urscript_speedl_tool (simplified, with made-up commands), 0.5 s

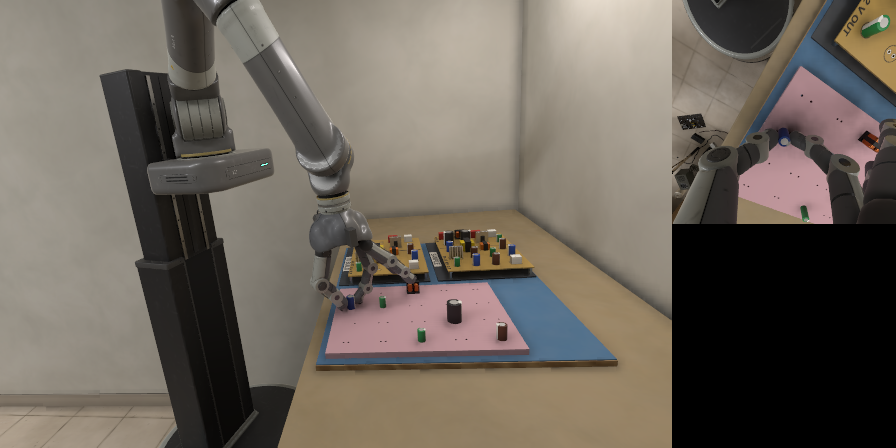R -6 332 690, 6 100 3, 92 -7 39, 12, tips 0 -19 176, 30 121 160, 0 17 178, -30 121 160. Base. Camera 381, -3 26 97, 100 10 0

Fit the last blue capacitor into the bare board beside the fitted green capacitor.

speedl(in_tool([0.001, 0.002, -0.017, 0.00, 0.00, 0.00]), a=5)
rq_move(255)
set_thumb([0.000, 0.002, 0.000])
set_index([0.000, -0.023, 0.014])
set_middle([0.000, 0.000, 0.000])
set_ring([0.000, -0.022, 0.014])
set_base([0.000, 0.000, 0.000])
